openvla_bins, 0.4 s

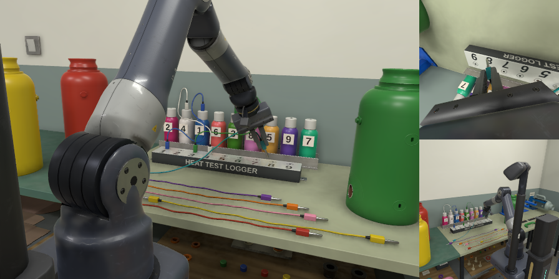R 163 10 986, 39 77 50, -92 38 12, 12. Base. Camera 375, 2 -97 -25

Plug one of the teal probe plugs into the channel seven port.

120 124 161 181 167 184 0 128 128 128
